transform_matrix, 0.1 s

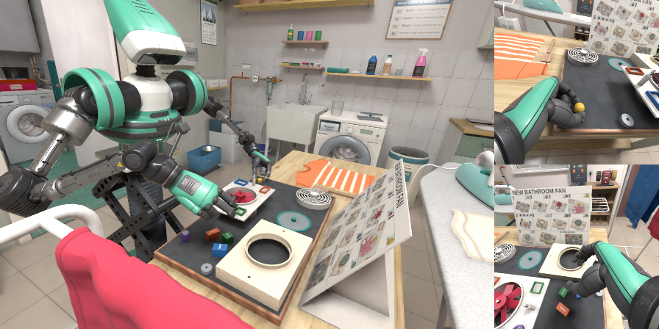R 524 -206 175, 12 63 -77, 99 -17 1, 43, tips 15 18 124, 24 76 126, 6 76 125, -10 40 66, -21 39 59. L 411 257 36, 19 -69 -70, -97 -26 0, 10, tips 16 -29 125, 15 -64 125, 6 -44 74, -10 -40 66, -21 -39 59. Base. Camera 813 -636 498, -43 82 -38, 87 48 5
right matrix: 0.126 0.985 0.115 0.524 0.759 -0.170 0.628 -0.206 0.639 0.008 -0.770 0.175; gripper: 0.043; thumb: 0.015 0.018 0.124; index: 0.024 0.076 0.126; middle: 0.006 0.076 0.125; ring: -0.010 0.040 0.066; little: -0.021 0.039 0.059
left matrix: 0.183 -0.965 0.187 0.411 -0.680 -0.261 -0.685 0.257 0.710 -0.002 -0.704 0.036; gripper: 0.010; thumb: 0.016 -0.029 0.125; index: 0.015 -0.064 0.125; middle: 0.006 -0.044 0.074; ring: -0.010 -0.040 0.066; little: -0.021 -0.039 0.059
base: 0.000 0.000 0.000

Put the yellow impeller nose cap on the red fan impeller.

right index: 0.024 0.075 0.126; middle: 0.006 0.075 0.125; ring: -0.010 0.041 0.065
left matrix: 0.183 -0.965 0.187 0.412 -0.680 -0.262 -0.685 0.257 0.710 -0.002 -0.704 0.036; gripper: 0.000; thumb: 0.016 -0.036 0.123; index: 0.016 -0.057 0.123; middle: 0.006 -0.044 0.071; ring: -0.010 -0.040 0.064; little: -0.021 -0.040 0.057
